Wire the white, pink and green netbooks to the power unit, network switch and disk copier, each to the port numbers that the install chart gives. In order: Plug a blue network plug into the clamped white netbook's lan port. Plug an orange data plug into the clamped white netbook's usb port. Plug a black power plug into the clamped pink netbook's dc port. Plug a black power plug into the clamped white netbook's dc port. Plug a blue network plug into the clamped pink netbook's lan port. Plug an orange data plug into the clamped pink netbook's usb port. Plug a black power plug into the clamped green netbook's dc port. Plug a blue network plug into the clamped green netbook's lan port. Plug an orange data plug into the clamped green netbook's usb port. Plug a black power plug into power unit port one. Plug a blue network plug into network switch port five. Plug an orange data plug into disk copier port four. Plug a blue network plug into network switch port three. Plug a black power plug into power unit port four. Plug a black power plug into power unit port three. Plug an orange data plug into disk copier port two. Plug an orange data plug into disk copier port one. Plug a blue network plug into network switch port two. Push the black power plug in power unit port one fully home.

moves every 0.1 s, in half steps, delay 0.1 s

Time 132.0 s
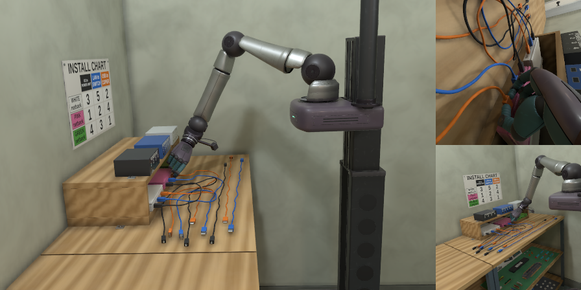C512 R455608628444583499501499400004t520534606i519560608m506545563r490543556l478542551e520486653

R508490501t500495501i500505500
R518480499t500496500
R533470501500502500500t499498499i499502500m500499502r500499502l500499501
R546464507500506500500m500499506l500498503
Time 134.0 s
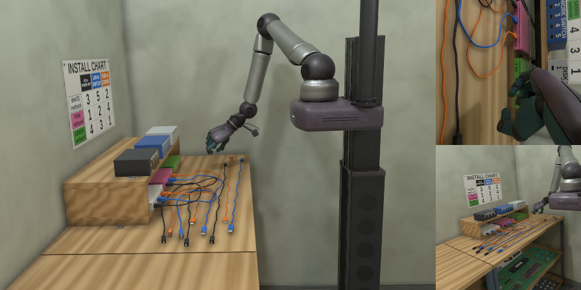C512 R496598674464582543424500435011t518528607i518566608m506544574r490540566l478540559e557469675

R545500584502546500500
R545500584502548500500
R545500584502548500500
R543500584502548502500
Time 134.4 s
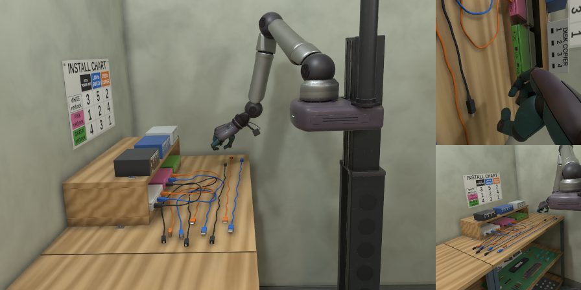C512 R503598689477582552409500458011t518528607i518566608m506544574r490540566l478540559e560468675

R544500586502548502500
R542504587502546500500
R538514591502544500500e497516509
R532526592502542500500e494530515
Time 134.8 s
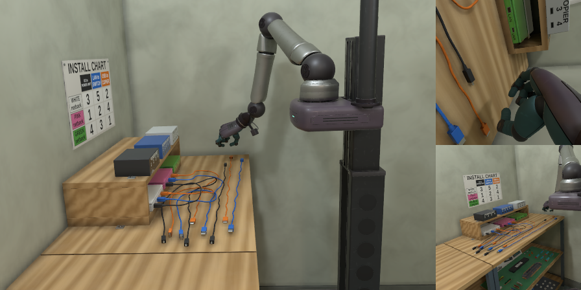C512 R511599704491582557401500485011t518528607i518566608m506544574r490540566l478540559e560468675

R525538585502534500500
R515540571500526500500
R508536551500516500500
R505526534500512500500
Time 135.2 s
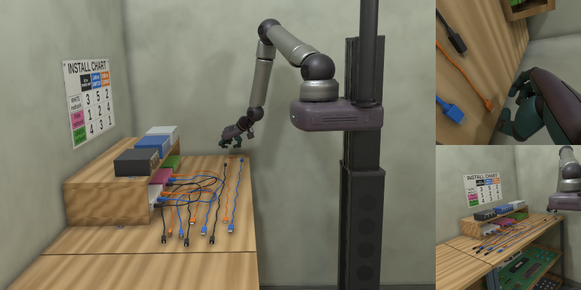C512 R515605718502582557400500504011t518528607i518566608m506544574r490540566l478540559e559474678

R503514518
hold
hold
R502498498
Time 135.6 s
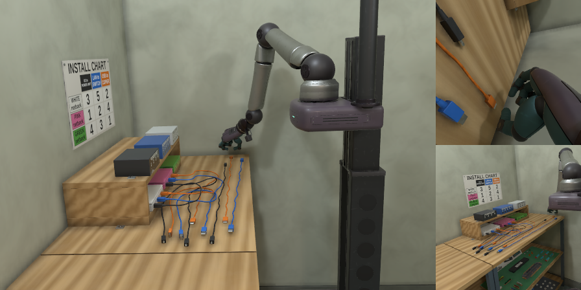C512 R515608722505582557400500508011t518528607i518566608m506544574r490540566l478540559e558478680

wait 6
R498492484
R495486470
R490478449
R486470435
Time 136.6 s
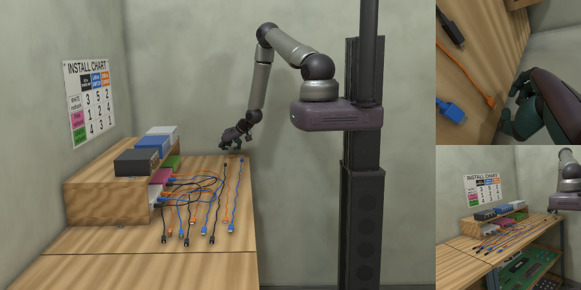C512 R515607720505582557400500508011t518528607i518566608m506544574r490540566l478540559e557477679

R481464414500502500500
R477462402
R477478392e448474453
R478500396e446494462
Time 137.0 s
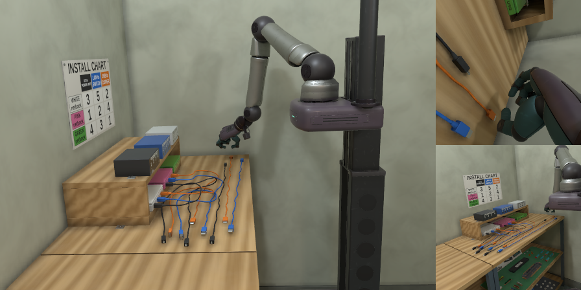C512 R512602708505582557400500508011t518528607i518566608m506544574r490540566l478540559e551470672

R482524412e448522478
R486536433e451538487
R491536453e465538497
R495528468
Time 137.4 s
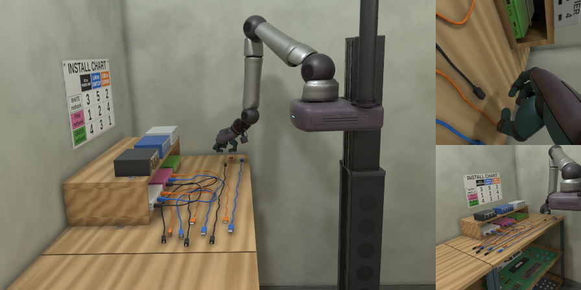C512 R508604692505582557400500509011t518528607i518566608m506544574r490540566l478540559e542472667

hold
R501506492
hold
hold
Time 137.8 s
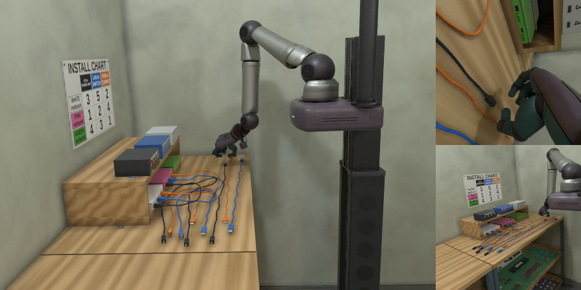C512 R507607688505582557400500509011t518528607i518566608m506544574r490540566l478540559e539476667

hold
R502510500
R500522500
R500534502
R500540500
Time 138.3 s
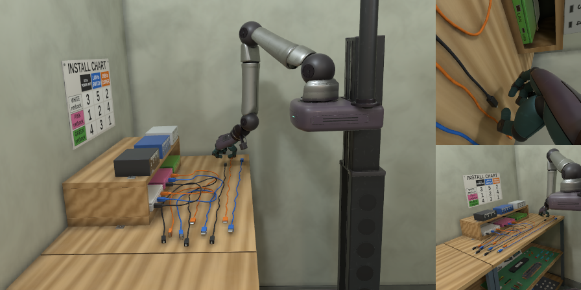C512 R507609688505582557400500509011t518528607i518566608m506544574r490540566l478540559e538477668

R502536500
R502530500
R502522500
R502518498
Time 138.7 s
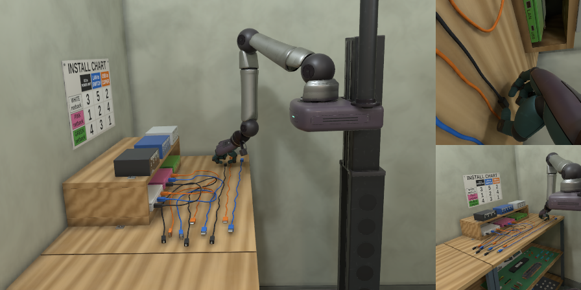C512 R507615688505582557400500509011t518528607i518566608m506544574r490540566l478540559e536483669

R502510498
hold
hold
Rt500505500i500495500
hold
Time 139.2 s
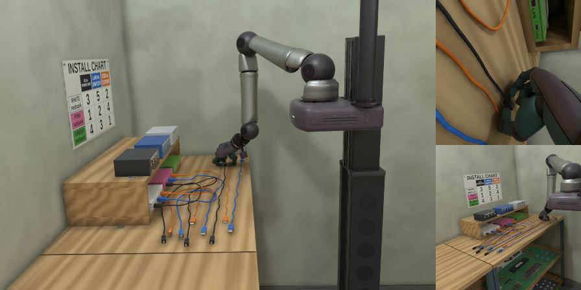C512 R507617688505582557400500509012t517528606i518566608m506544574r490540566l478540559e536486670

Ri500495500
Ri501495500
Rt501502500i501495500
Rt501502500i501495500
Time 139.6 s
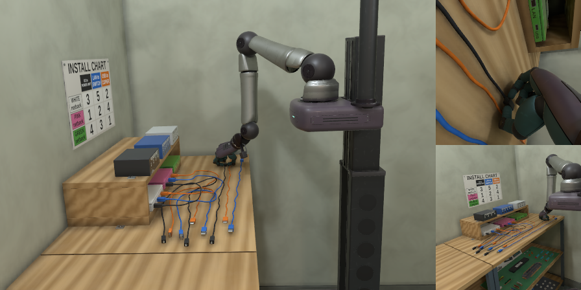C512 R507617688505582557400500509004t517532606i518560608m506544574r490540566l478540559e536486670

Rt500503500i500497500
Rt501503498i501496498
Rt501509495i501491495m500500497r500500497l501500498
Rt502513493i503487492
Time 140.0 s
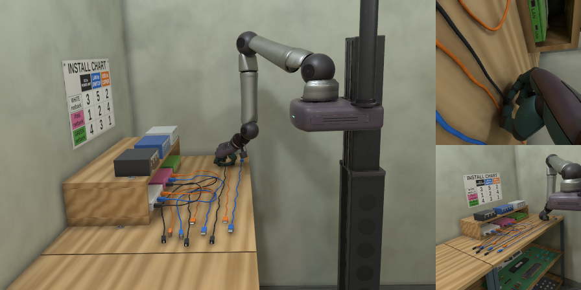C512 R507617688505582557400500509002t517534607i519557608m506544574r490540566l478540559e536486670

Rt501510495i502489494m500500497r500500497l501500497
Rt502512494i503488493m500500497r500500497
R502498500t501511495i502489494m500500497l501500498
R502488500t502512494i503488493m500500497r500500497l500500498
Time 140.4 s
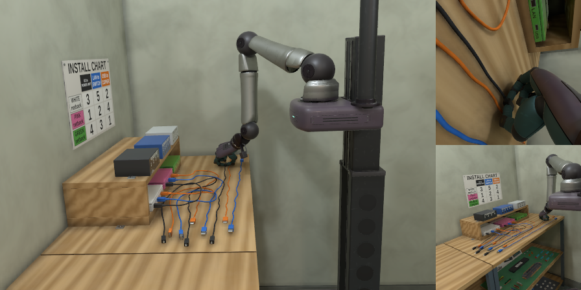C512 R507617688505582557400500509001t517534606i518557608m506544570r490540562l479540556e536486670

R502474498502498500500i503487493m500500497l500500498
R497462494502494500500t501509496i502490495m500500497r500501497l500500498e514464496
R492458489500486500500t500506497i501493496m500500497r500501497l500501498e520460497
R487464484500476500500m500500497l500501498
